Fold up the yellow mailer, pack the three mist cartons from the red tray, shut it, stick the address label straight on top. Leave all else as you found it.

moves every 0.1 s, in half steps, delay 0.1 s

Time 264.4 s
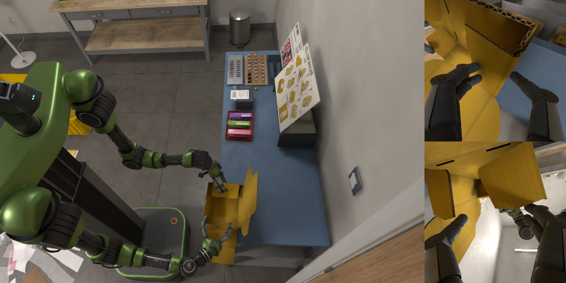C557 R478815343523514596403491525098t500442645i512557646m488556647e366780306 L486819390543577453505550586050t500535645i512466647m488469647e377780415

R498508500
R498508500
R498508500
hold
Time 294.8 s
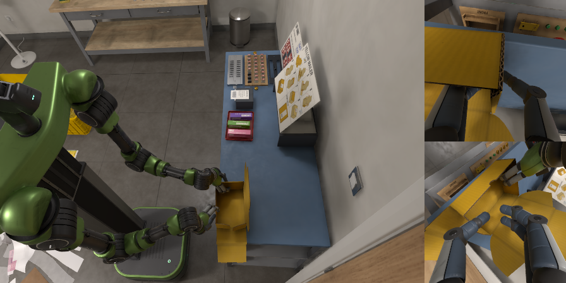C557 R475802350545567559526427563017t500482646i512517646m488516647e375780308 L489830394545589493506505600010t500515645i512487646m488490644e382779412

R574510553488452507500
R582510561486446509500 Lt500497499
R582512563486446509500
R577512566486450509500 L498502501
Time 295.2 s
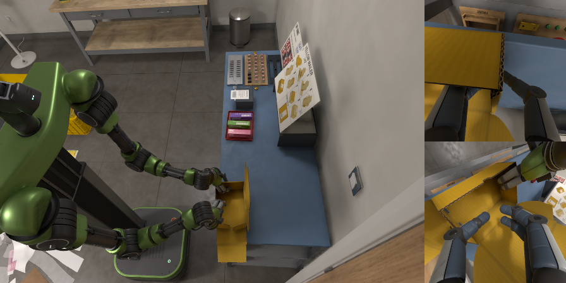C557 R485804357528572564513431571017t500482646i512517646m488516647e391776313 L489830394545589493506505600010t500515645i512487646m488490644e382779412

R565520579490466506500
R554528593495482503500
R540534598
R530534589
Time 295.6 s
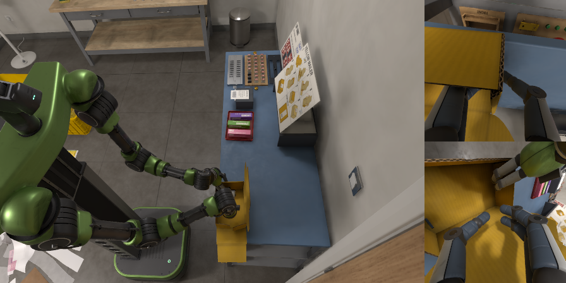C557 R497808370510576564498436577017t500482646i512517646m488516647e410768321 L489830394545589493506505600010t500515645i512487646m488490645e382779412

R520530573
R510524554
R502520542
R500518535
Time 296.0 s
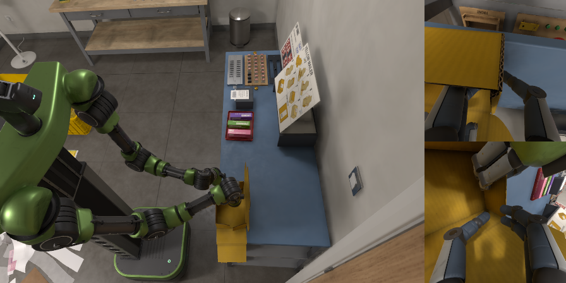C557 R501813384510576564498436577017t500482646i512517646m488516647e416763327 L489830394545589493506505600010t500515645i512487646m488490645e382779412

R498512524
R499506514
hold
hold
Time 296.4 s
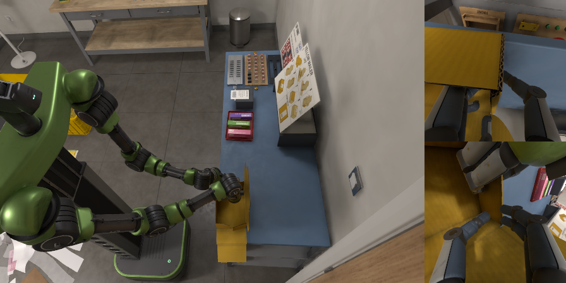C557 R501816388510576564498436577017t500482646i512517646m488516647e417762330 L489830394545589493506505600010t500515645i512487646m488490645e382779412

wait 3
R499498498
hold
hold
R498506500500496500500
R499512504500492500500
R500516502
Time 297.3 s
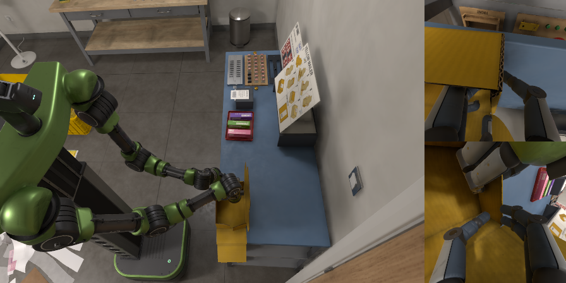C557 R501816388510576564498436577017t500482646i512517646m488516647e417762330 L489830394545589493506505600010t500515645i512487646m488490645e382779412

R498516500
R497520495
R497526493 Li500503499
R498530491i500494500
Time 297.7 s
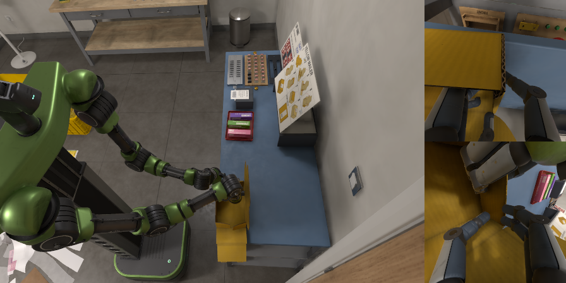C557 R502818388508576565495436576020t500482646i512521647m488516647e418761330 L489830395545589493506505600009t500516645i512488646m488491644e382779412

R496534491i500490500
R496536491i500485499
R496538491i500479497
R496534493i500472495 Lt500495499m500501500
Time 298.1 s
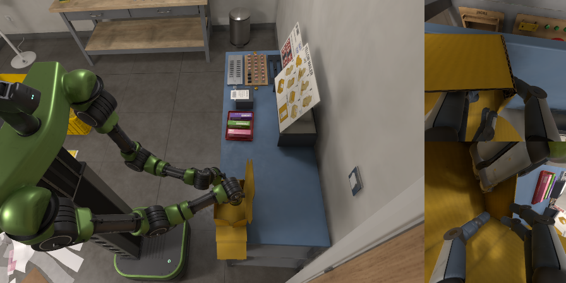C557 R502820387508575566495434575026t500482646i512535650m488516647e418761329 L489830395545589493505505600009t500517645i512490645m488493644e382779412

Ri500465492 Lt500493498m500498502
Ri500459490
Ri500454487 Lm500498501
Ri500451485
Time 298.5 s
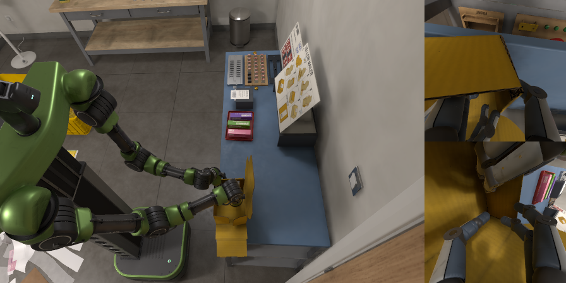C557 R502822387508574567495433574029t500482646i512541651m488516647e418761328 L489830395545589493505505600010t500517645i512490645m488492645e382779412

Ri500448482
Ri500446479
Ri500444477
R495526497i500445476 Li500501500
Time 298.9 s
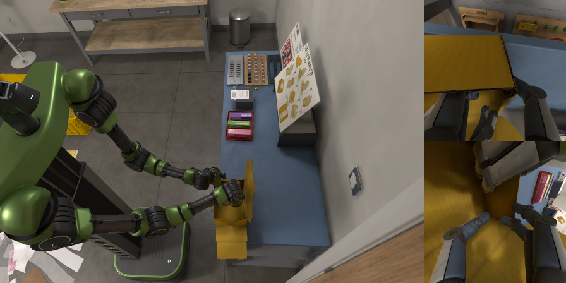C557 R502821387507573568495433574027t500482646i512535649m488516647e418761328 L489830395545589493505505600009t500517645i512490645m488491645e382779412

R494524499 Li500502500m500501500
R495522503 Li500503499m500503499
R495518505i500455480 Lt500496499m500503499
R501494513i500496501 Lt500498499i500502499
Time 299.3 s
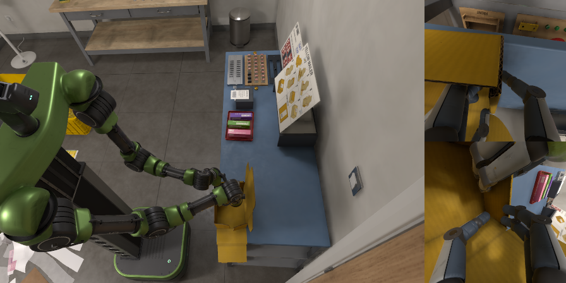C557 R501822386507575566496434575010t500482646i512502639m488516647e418762328 L489830394545589493506505600007t500514644i512490645m488491645e382779412

R498476510i500524515 Lm500503499
R494474509i500528515m500501500 Lt500497499i500503499
R494474509i500521509 Lt500498499i500502499m500502499
R499476506i500511503 Lt500498500i500501500
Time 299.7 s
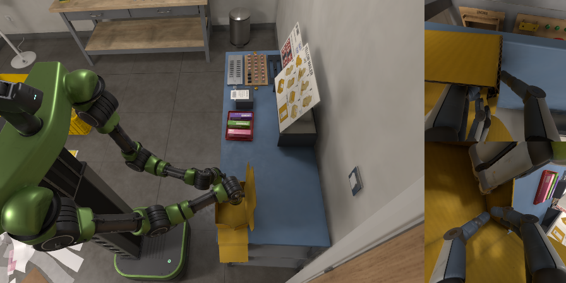C557 R502820388508576564495436577012t500482646i512506644m488515647e418762330 L489830395545589493505505600007t500514644i512490645m488491645e382779412

R499478504m500502500
R500478502m500501500 Lt500498500m500501500
R498478500i500503501
R498482500 Li500503499
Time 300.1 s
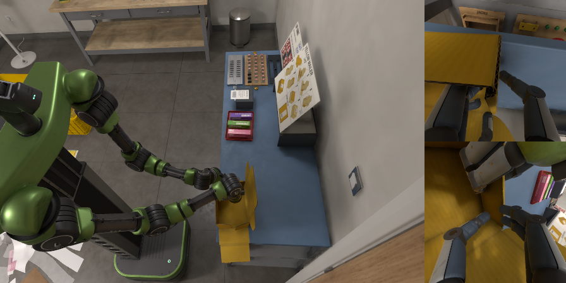C557 R501817389508576564495436577017t500482646i512516646m488517647e418761330 L489830395545589493505505600007t500514645i512490645m488491645e382779412

Ri500501500 Lm500502499
Ri500499500
R499498498i500499500
hold
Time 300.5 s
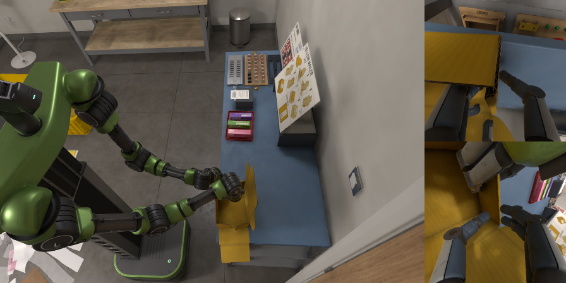C557 R501815389508576564495436577018t500482646i512516647m488517647e418761330 L489830395545589493505505600007t500514645i512490645m488491645e382779412

hold
R501510486504496511500
R506522477508494518500
R506538477508496518500
R501552488
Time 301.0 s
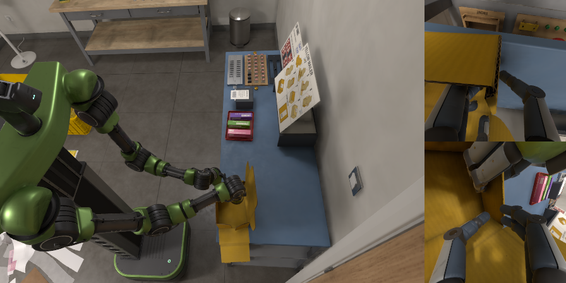C557 R502817387502575566498434575018t500482646i512516647m488517647e420760330 L489830395545589493505505600007t500514645i512490645m488491645e382779412

R499560498
R495560503
R497548505
R496536507
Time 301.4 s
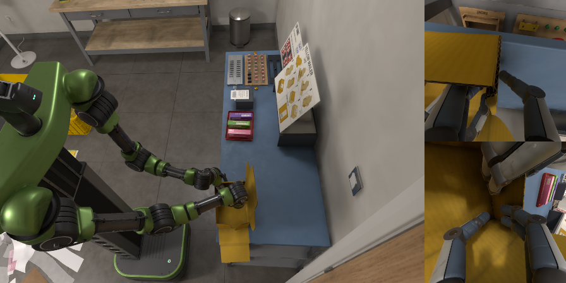C557 R502827386499574567500433574018t500482646i512516647m488517647e424757330 L489830395545589493505505600007t500514645i512490645m488491645e382779412

R499524506
R497520503
R498516501
R498514501
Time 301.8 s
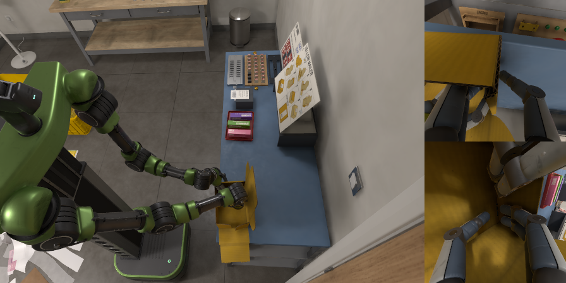C557 R502831387499574567500433574016t500483646i512516647m488517647e425755331 L489830395545589493505505600007t500515645i512490645m488491645e382779412

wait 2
Rt500495502
Rt500493502
Rt500492502
Rt500491502
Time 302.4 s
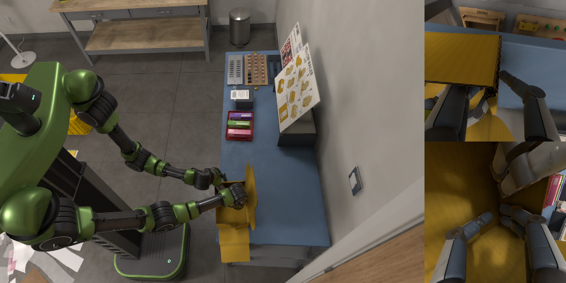C557 R502832387500575567500433574013t500487644i512516647m488517647e426755331 L489830395545589493505505600007t500515645i512491645m488491645e382779412

Rt500491503 L498498500t500499500i500501500m500501500
Rt500490503 L498494500t500501500i500501500m500501500
L498492500t500502500i500498500m500498500
Rt500489504 L500490500t500503500i500497500m500497500
Rt500488504 L500490500t500504500i500496500m500496500
